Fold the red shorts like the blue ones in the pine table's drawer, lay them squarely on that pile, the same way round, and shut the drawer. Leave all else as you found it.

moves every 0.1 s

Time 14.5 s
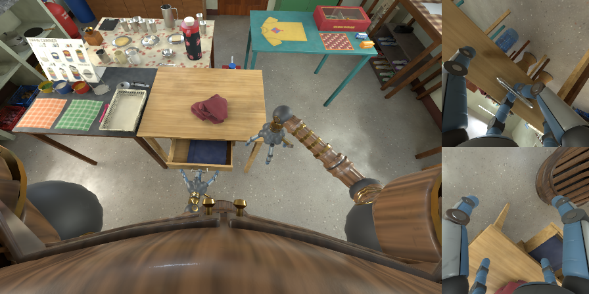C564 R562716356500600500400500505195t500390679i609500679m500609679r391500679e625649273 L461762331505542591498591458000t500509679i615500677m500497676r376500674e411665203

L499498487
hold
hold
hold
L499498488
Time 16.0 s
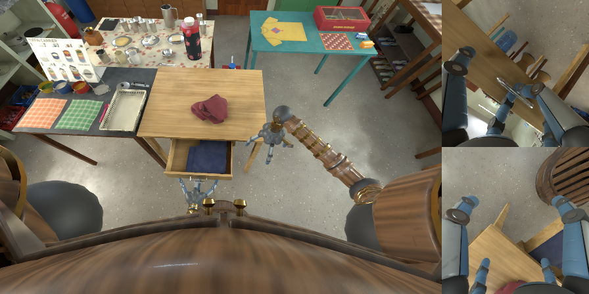C564 R562716357500600500400500505195t500390679i609500679m500609679r391500679e625649273 L460762316505542591498591458000t500509679i615500677m500497676r376500674e406660196

L498498481
L499498485
hold
hold
hold
L499498490
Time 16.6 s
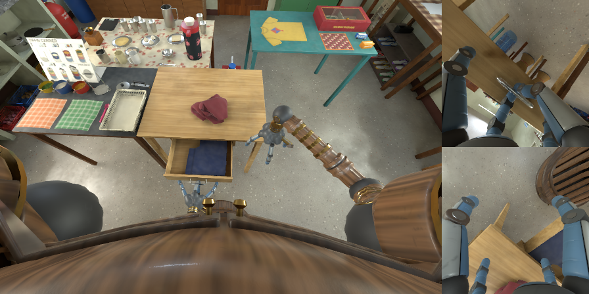C564 R562716357500600500400500505195t500390679i609500679m500609679r391500679e625649273 L460762312505542591498591458000t500509679i615500677m500497676r376500674e404659195

L499498486
L499498484
L499498484
L499498484
L499498484
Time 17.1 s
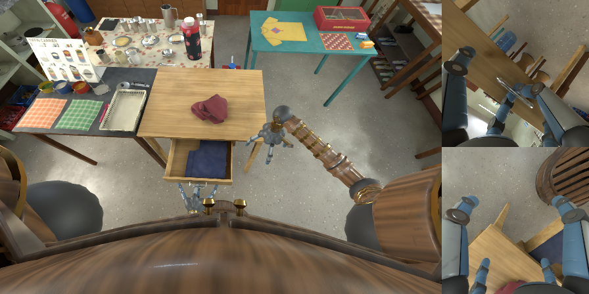C564 R562716357500600500400500505195t500390679i609500679m500609679r391500679e625649273 L460762307505542591498591458000t500509679i615500677m500497676r376500674e403658194

L499498488
hold
hold
L499498490
L499498485
L499498483499500501500e500494490
